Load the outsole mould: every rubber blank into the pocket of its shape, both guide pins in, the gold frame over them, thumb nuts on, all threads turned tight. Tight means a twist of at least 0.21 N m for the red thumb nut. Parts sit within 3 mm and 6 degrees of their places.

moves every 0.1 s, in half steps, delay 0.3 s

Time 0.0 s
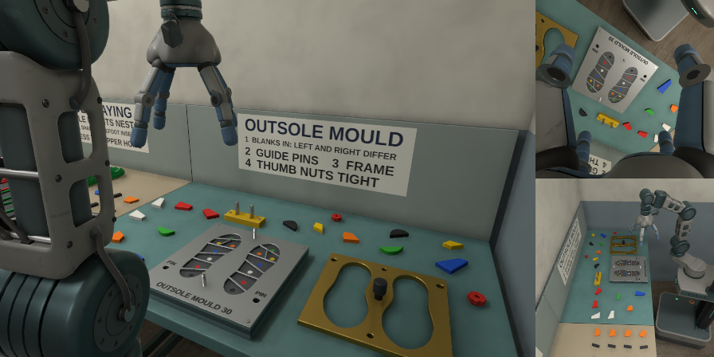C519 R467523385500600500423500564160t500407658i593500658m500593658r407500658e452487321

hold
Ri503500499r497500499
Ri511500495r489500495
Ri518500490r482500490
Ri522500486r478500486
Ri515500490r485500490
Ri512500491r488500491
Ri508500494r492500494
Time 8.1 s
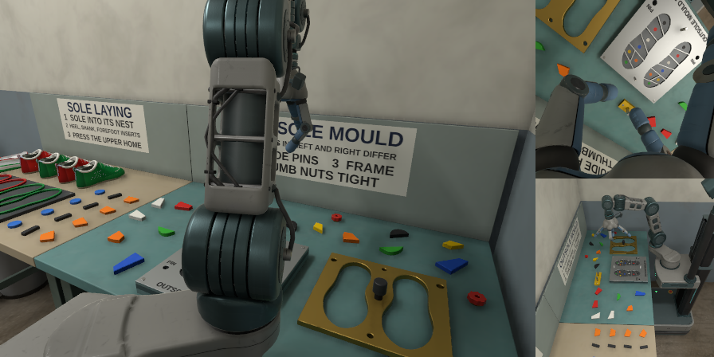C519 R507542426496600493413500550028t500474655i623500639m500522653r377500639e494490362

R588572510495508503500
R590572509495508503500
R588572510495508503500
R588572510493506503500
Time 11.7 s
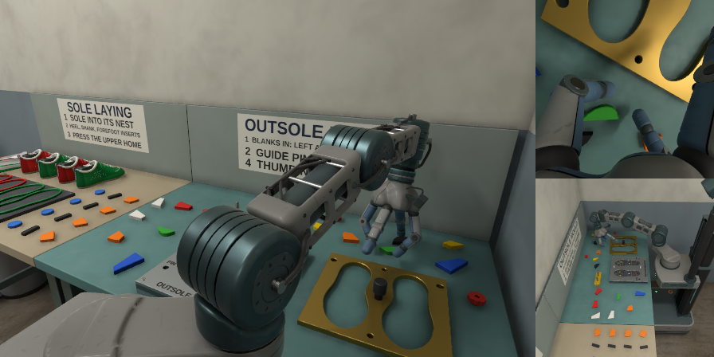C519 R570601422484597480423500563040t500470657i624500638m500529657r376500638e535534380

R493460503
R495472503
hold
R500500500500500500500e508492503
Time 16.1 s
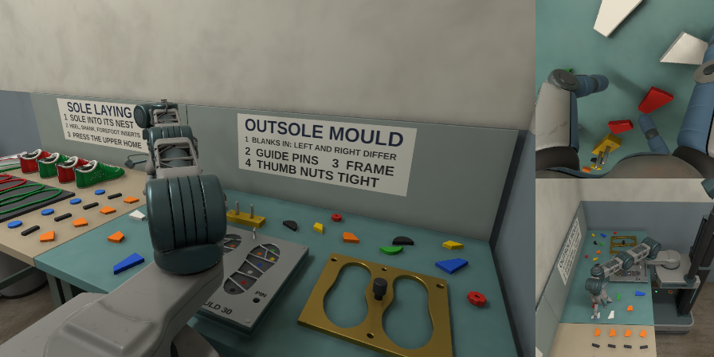C519 R425598480520597484563500577066t500457657i624500638m500542657r376500638e445543430

R507508497
R512502497
R517500494
R521500493
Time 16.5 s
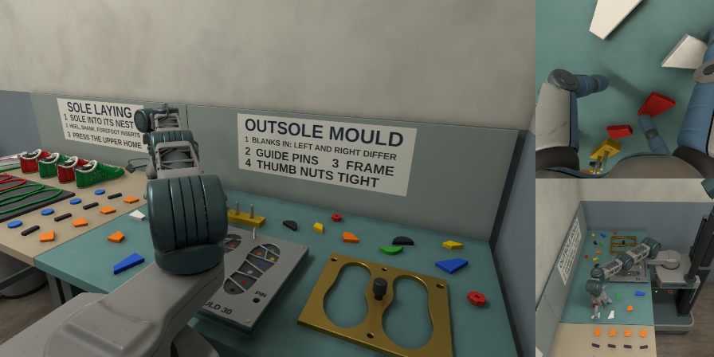C519 R426601480521597484563500577066t500457657i624500638m500542657r376500638e445545430

R519500493
R514500496
R507500497
hold
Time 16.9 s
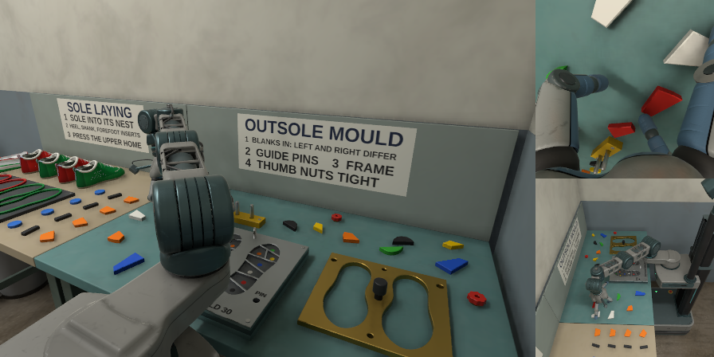C519 R429601479521597484563499577066t500457657i624500638m500542657r376500638e448545429

hold
hold
R498490501
R498480501
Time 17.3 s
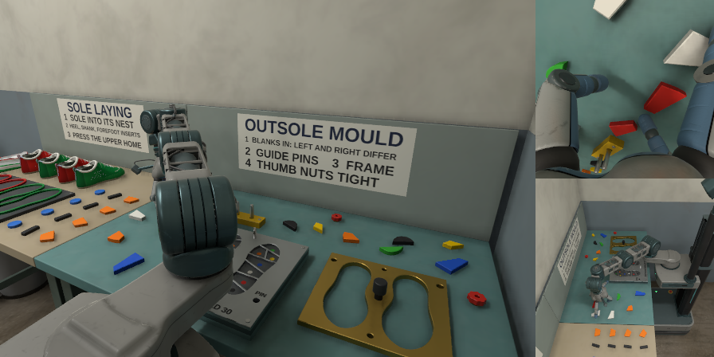C519 R431601478520597484563499577066t500457657i624500638m500542657r376500638e450545428

R502468499500502500500
R511458495501504502500t500506500m500494500
R540450486501512502500t500512500m500488500
R570450475501524502500t500504499m500495499
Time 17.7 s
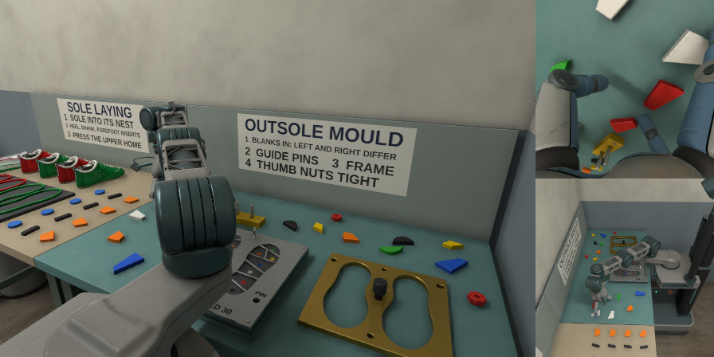C519 R430599479520597484563500577066t500457657i624500638m500542657r376500638e450543428

R596466465502532504500t500514495i496500504m500478492r505500504
R609484459503536503500t500504499i499500500m500495499r501500500
R616494455503538503500t500514495i496500503m500480492r504500503
R616498455503538503500t500497503i502500498m500506504r497500498
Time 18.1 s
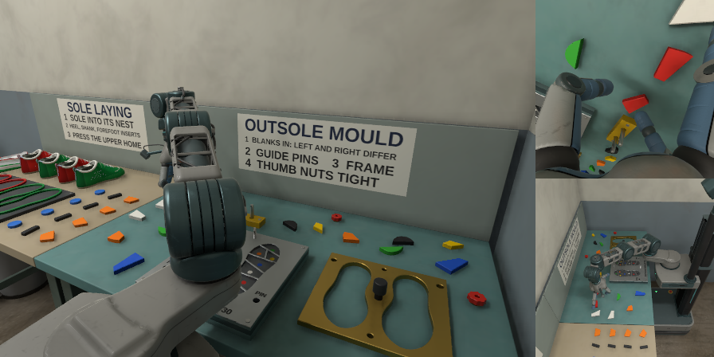C519 R441589475517597483572500569050t500465657i624500638m500534657r376500638e456534424

R617500457503538503500t500504499i499500500m500493498r499500500
R619500456503538503500t500494504i503500497m500511505r497500498
R617500457503538503500t500496502
R616500455503538503500
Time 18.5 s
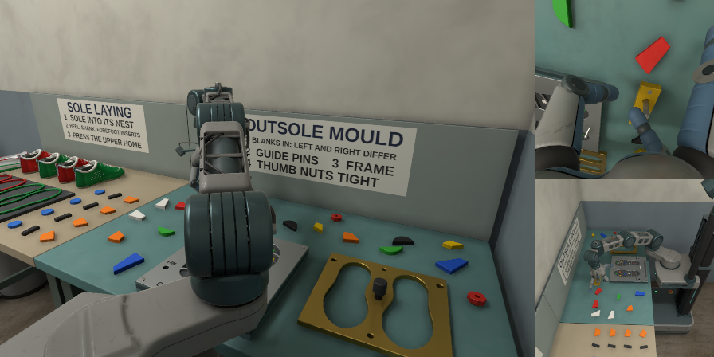C519 R465587466510598482589499546029t500474655i622500640m500522654r378500639e476528412

R616500455503538503500
R618500455504538500500
R616500455504538500500
R614500456504538500500
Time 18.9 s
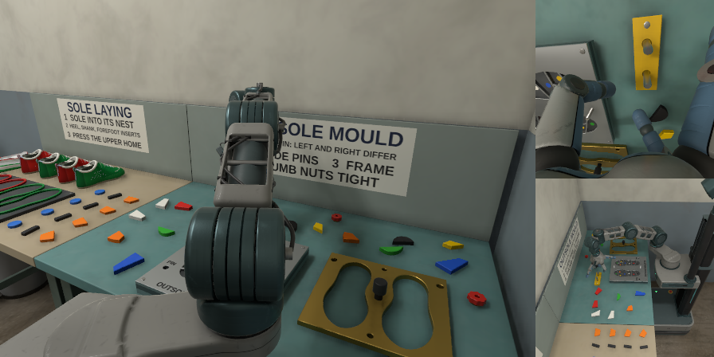C519 R490588456503599483598500519041t500470657i624500638m500530657r376500638e492526399

R617500457504540500500
R617498457504538500500
R616498455504538498500
R616500455505538497500
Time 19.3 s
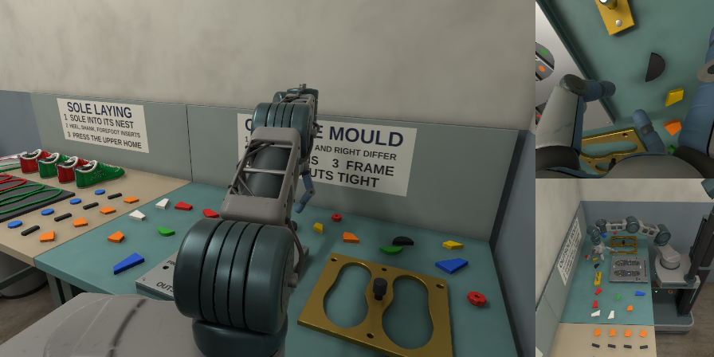C519 R515588447499599486600500491042t500470657i624500638m500531657r376500638e506525388

R616500455505538497500
R616500455505538496500
R614500456503538497500
R614500456503538497500
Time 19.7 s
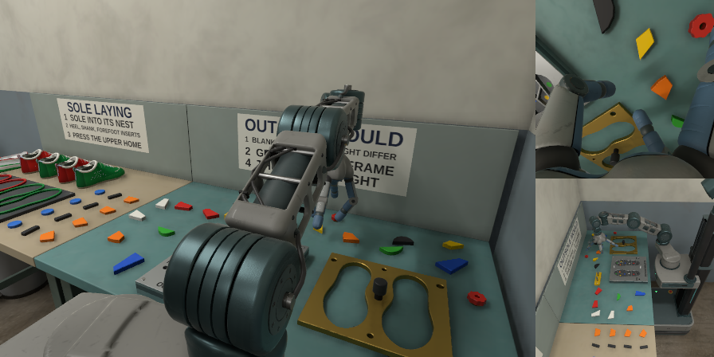C519 R540588438496600491593501463042t500470657i624500638m500531657r376500638e517525378

R615498458505538496500
R614498456505538496500
R614498456505538496500
R615500458502538495500
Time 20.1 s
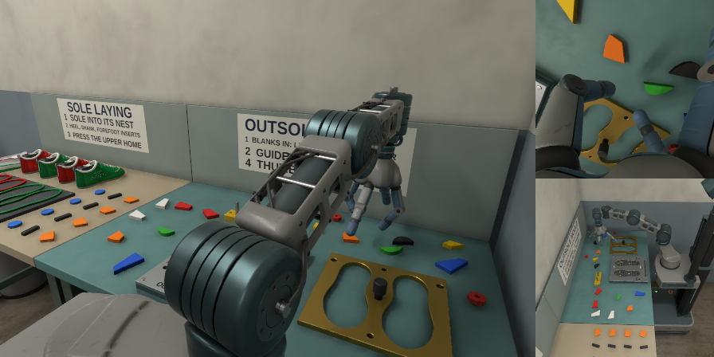C519 R565588428496600495578500438042t500470657i624500638m500531657r376500638e528526372

R612506462502536495500
R605514465502534495500
R586534471502528495500
R565552479500520496500
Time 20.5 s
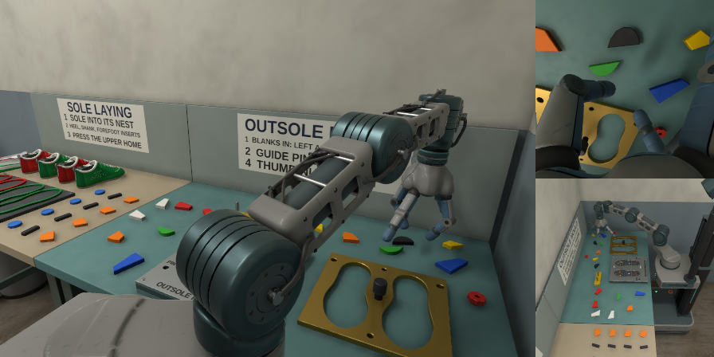C519 R589588419497600498558500418042t500470657i624500638m500531657r376500638e538527371

R541554490500512496500
R519546498
R505526502
hold
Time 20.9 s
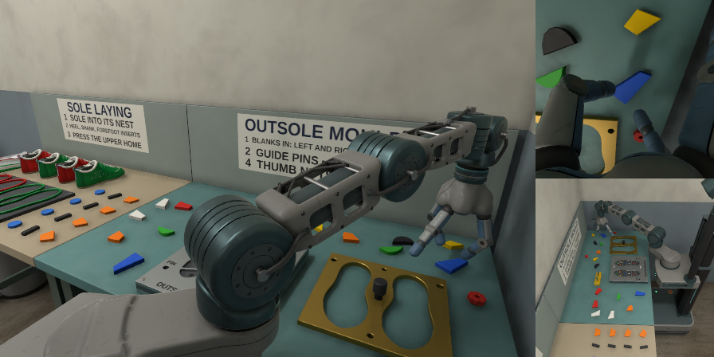C519 R606597412499600500541500409042t500470657i624500638m500531657r376500638e545535374

R499500503500500500500
hold
hold
R498512501t500504500m500496500
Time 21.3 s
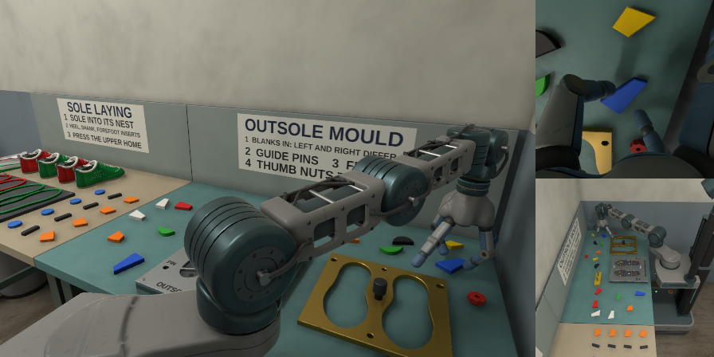C519 R607601412500600500540500408042t500470657i624500638m500531657r376500638e547545374

R496520502500498500500t500503499i499500501m500495499r501500500
R496522502t500503500i500500501m500497500r500500499
R498518501t500503499i499500501m500496499r501500501
Rt500504500i501500500m500496500r499500499
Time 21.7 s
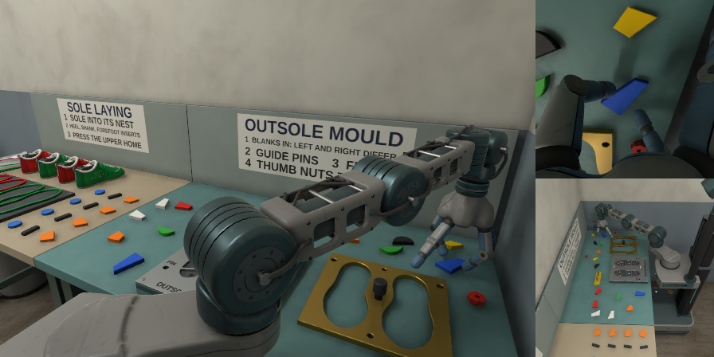C519 R607603412500600500540500408039t500471658i624500638m500529657r376500638e547546374

Rt500504500
Rt500503501m500497501
Rt500501500i499500501m500498500r500500501
Rt500503498i497500502m500493497r502500502
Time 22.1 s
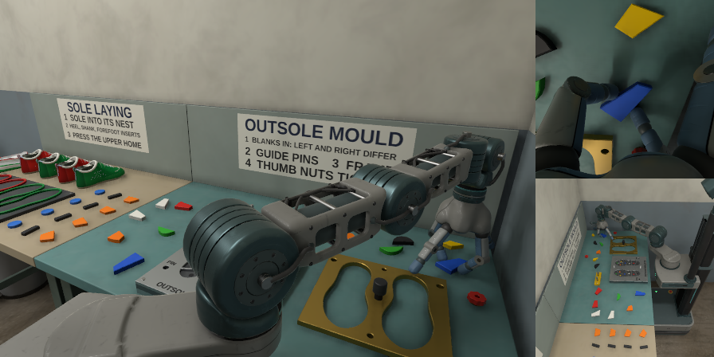C519 R606605413500600500541500409030t500476657i624500638m500524657r376500638e547549373

Rt500506496i494500506m500489494r506500505
Ri493500506r507500506
Rt500505498i493500505m500492497r507500505
Rt500503500i493500505m500497499r507500505
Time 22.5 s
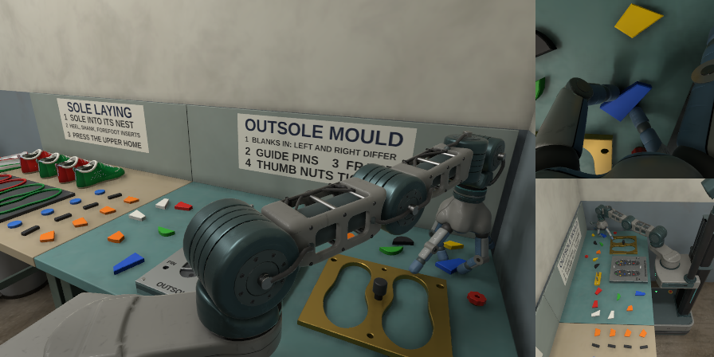C519 R607605413500600500541500409027t500477657i622500640m500523657r377500639e547549373

Rt500502500i493500505m500498500r507500505
Ri493500505r505500504
Ri494500504r504500503e493504510
Rm500496498r505500503e490504516
